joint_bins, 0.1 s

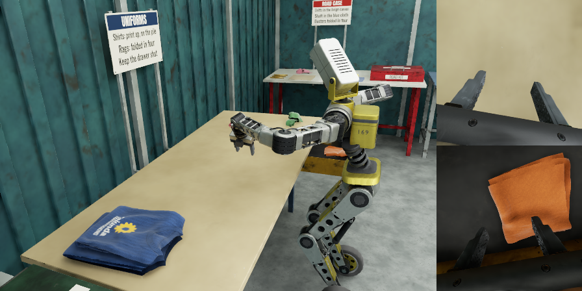R joints 86 133 -118 116 79 -61 -15, 99 -529 756, 0 2 -100, 1 -100 -2, 66. L joints 96 63 -92 100 114 -74 -61, 454 227 951, 5 -46 -89, -99 7 -9, 69. Torso joints 350. Base. Camera -102 1711 1620, 40 -84 -37, -91 -41 -5

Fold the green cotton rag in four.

126 129 136 123 136 123 119 164 128 128 128 128 128 128 128 161 128 128 128 128
